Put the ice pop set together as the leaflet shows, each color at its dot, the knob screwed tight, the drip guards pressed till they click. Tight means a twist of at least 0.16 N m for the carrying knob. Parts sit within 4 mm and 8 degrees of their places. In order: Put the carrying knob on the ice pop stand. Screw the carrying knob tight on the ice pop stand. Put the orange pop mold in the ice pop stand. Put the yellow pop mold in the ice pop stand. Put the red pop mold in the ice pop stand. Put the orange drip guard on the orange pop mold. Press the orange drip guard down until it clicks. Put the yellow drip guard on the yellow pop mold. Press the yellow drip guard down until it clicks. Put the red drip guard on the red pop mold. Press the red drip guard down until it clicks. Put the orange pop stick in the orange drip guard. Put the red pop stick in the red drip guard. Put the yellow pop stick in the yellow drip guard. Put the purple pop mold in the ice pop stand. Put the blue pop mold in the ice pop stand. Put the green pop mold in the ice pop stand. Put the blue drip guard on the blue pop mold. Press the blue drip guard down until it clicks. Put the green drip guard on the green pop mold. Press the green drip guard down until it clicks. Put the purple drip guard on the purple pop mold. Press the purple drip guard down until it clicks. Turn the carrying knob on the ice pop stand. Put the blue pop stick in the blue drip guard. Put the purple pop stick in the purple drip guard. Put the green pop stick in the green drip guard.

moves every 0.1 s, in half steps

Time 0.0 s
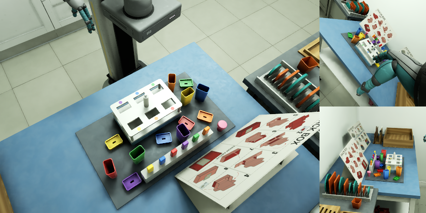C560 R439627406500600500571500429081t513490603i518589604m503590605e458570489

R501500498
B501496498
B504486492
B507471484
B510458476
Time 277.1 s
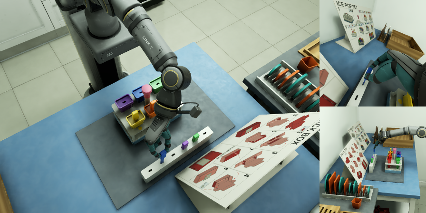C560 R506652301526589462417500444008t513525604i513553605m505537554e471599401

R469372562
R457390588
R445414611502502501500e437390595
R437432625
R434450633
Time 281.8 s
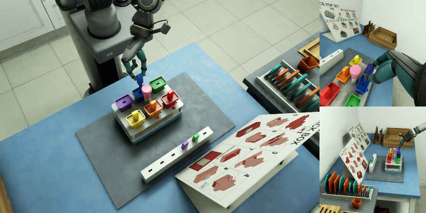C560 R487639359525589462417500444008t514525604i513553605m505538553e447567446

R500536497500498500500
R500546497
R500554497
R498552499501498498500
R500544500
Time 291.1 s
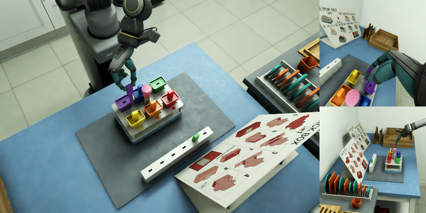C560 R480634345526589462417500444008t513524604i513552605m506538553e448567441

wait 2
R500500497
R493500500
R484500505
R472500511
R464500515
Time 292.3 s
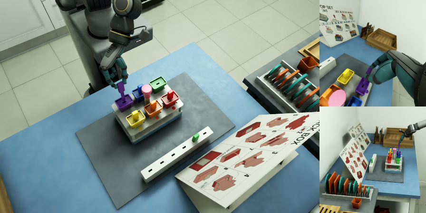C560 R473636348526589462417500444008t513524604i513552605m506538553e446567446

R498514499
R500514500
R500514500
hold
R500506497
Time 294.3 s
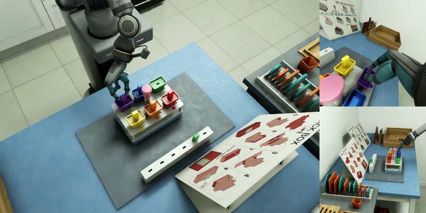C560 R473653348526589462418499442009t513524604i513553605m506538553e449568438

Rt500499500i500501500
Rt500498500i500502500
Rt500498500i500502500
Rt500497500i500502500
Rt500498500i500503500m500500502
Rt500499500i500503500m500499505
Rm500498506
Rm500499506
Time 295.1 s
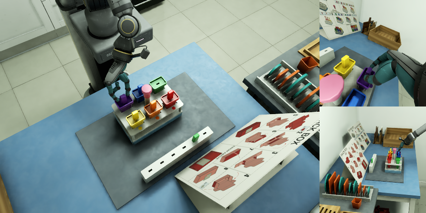C560 R473653348526589462418499442015t513520604i513558605m506537557e449568438

Rm500500504
Rm500500503
hold
Rm500500502
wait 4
R501500498
hold
hold
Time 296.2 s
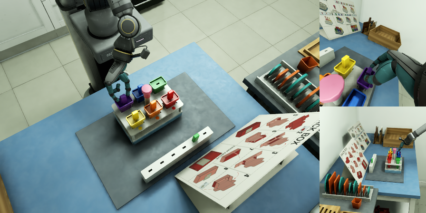C560 R473653348526589462418499442015t513520604i513558605m506537562e449568438

R501474498t500499500i500501500
R505448496
R525426486498500499500
R552422474
R588442458497500498500
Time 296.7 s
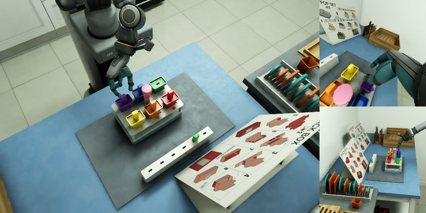C560 R478642346526589462418499443016t513519604i513559605m506537563e448567440

R618472445
R638502435498500496500e555536399
R646522431497500498500e567552390
R646534431495500496500e575568392
R647538432495500496500
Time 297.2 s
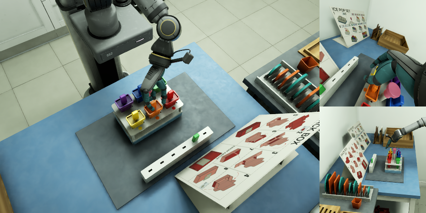C560 R505643333527588460418499443016t513519604i513559605m506537563e459575422

R647542432494500495500
R642546433
R623558442495500496500
R599568454495500496500
R565570469
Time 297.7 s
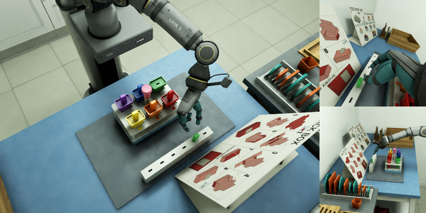C560 R531654321529586458418500443016t513519604i513559605m506537563e477596407

R537562483
R517542490
hold
hold
hold
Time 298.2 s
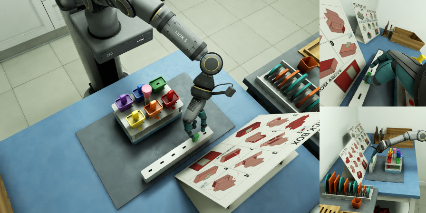C560 R534661319529586457418500443016t513519604i513559605m506537563e482605405

hold
R496504502
R495510504
R496520502
R497526500
R497526500
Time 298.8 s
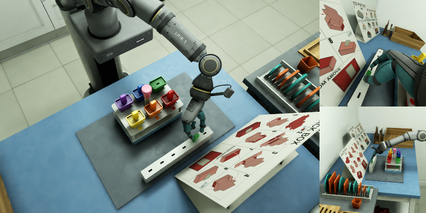C560 R534663320529585457418500443016t513519604i513559605m506537563e482605405

R497522500
R497516500
R498510499
hold
hold
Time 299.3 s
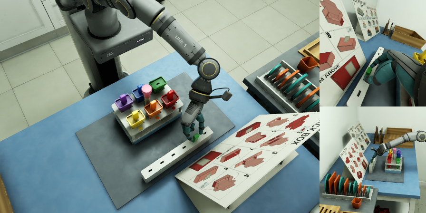C560 R534667320529586457418500443016t513519604i513559605m506537563e482606405

hold
Rt500504500i500495500
hold
Rt500504500i500495500
Rt500503500i500494500
Rt500503500i500495500
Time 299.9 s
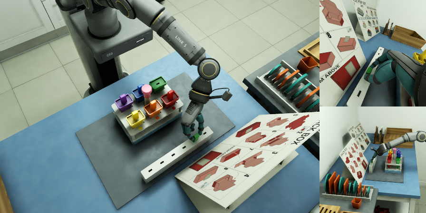C560 R534667320529586457418500443010t513523604i513554606m506537563e482606405

Rt500499500i500498499
Rt500504499i501496498m500500499
R500500500t500508498i501492497m500500497
Rt501511497i502491497
Rm500500497
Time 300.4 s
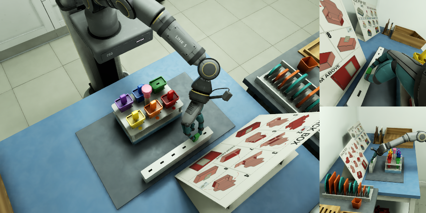C560 R534667320529586457418500443008t513523604i513552605m506537560e482606405

Rm500500497
Rt501509498
Rm500500497
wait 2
Rm500500498
hold
R497498500
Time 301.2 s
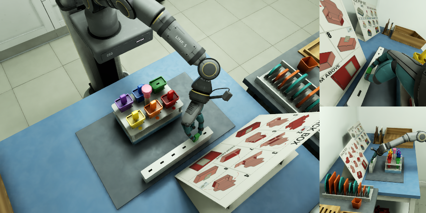C560 R534667320529586457418500443008t513524604i514552605m506537555e482606405

Rm500501498
hold
hold
R498472499
R498442499
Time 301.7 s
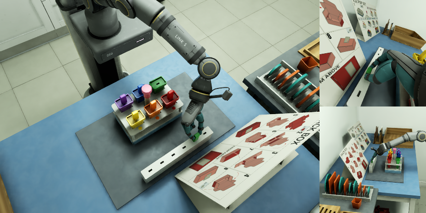C560 R534665320529585457418500443008t513524604i514552605m506538553e482606405

R497400500
R494372505
R482356524e466434522
R468356546e451412536
R450370575
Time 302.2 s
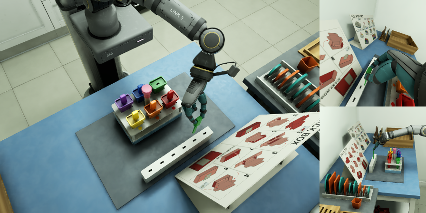C560 R531640324530585457418500443008t513524604i514552605m506538553e477595409

R435390598500502500500
R422410616t502509498i500492498
R414428626
R412450629
R413476627
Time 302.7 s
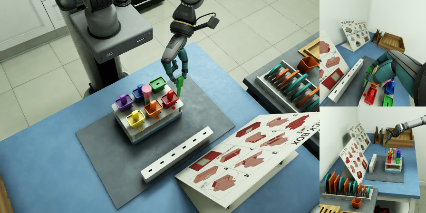C560 R516623348530585456418500443008t514525604i513553605m506538553e461573428

R427516608
R441550583
R462566551504502501500
R480564527
R490544510
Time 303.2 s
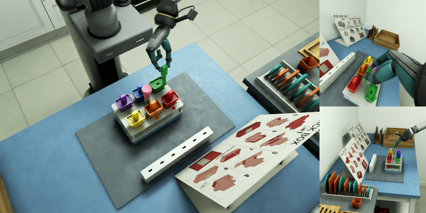C560 R506632361529585457417500444008t514525604i513553605m506538553e452568441

hold
hold
hold
hold
Rt500508498i502490497
hold
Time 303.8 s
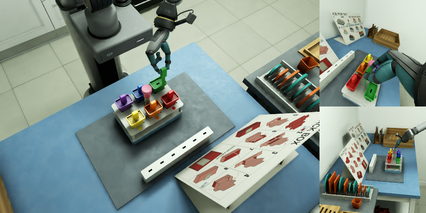C560 R506634362529586458417500444008t514524604i513552605m506538553e453568440

R501500498
hold
hold
R500500497
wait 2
R491500508
R484500518
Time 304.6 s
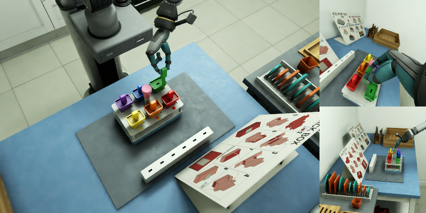C560 R506634362529586458417500444008t514524604i513552605m506538553e453568440

R477500528
R475502531
R478504526
R483508520
R490512510
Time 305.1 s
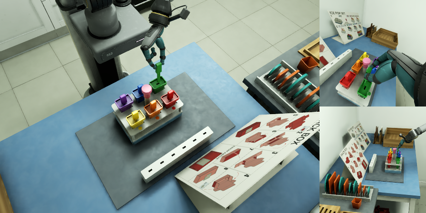C560 R502635367529586457417500444008t514524604i513552605m506538553e449567446

R495514504
R497514500
R500514500
R500514500
R501512498
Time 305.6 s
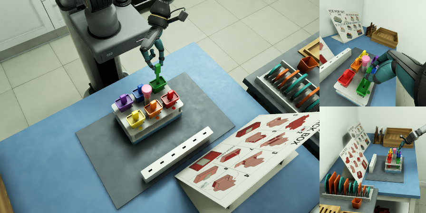C560 R501637368529586458417500444008t514524604i513552605m506538553e449567445

R500508497
hold
R498502499
hold
hold
hold
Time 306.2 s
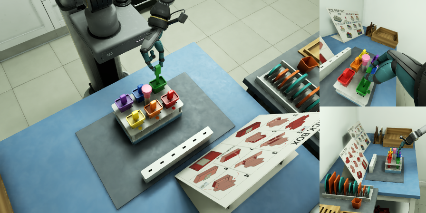C560 R501639368529586458417500444008t514524604i513552605m506538553e450567445

R501510498499500502500
R503520500
R503536500498498503500
R503546500
R503552500
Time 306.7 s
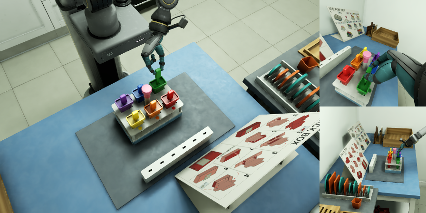C560 R502644368528586457418498443008t514524604i513552605m506538553e451568443

R500552500499500502500
R500544500
R498534499
R498524499
R498516499t500506498i501493498
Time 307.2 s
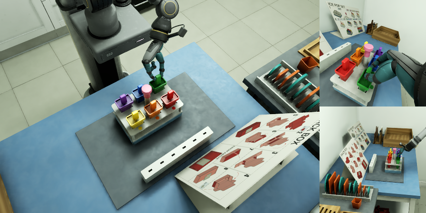C560 R502652368527586456417498444008t514524604i513552605m506538553e455569438

Rt500502499i500498499
Rt500499500i500501500
Rt500499500
Rt500498500i500502500
Rt500498500i500502500
Rt500497500i500503500
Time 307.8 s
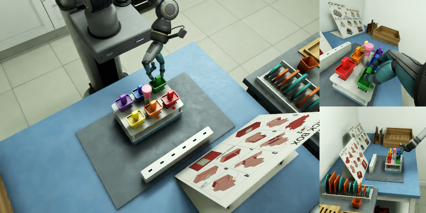C560 R502653368527586456418498444012t513522604i513555605m506538553e455569438

Rt500498500i500504500m500499502
Rt500499500m500499505
Rm500498506
Rt499500500m499499506
Ri499500500m499500505
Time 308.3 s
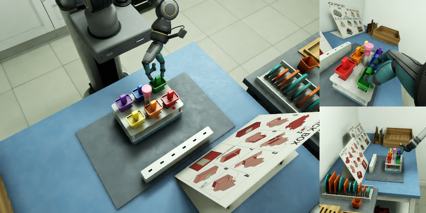C560 R502653368527586456418498444015t513520604i513559605m506536559e455569438

hold
hold
R501474498t500494501i500506500
R502444501t500488501i500512500
R510406507t500489500
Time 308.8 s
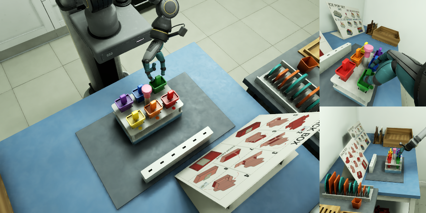C560 R502650368527586456418497444022t512516605i513564606m505536562e454568439

R517380517
R525370523
R529378529
R527404527
R524434525
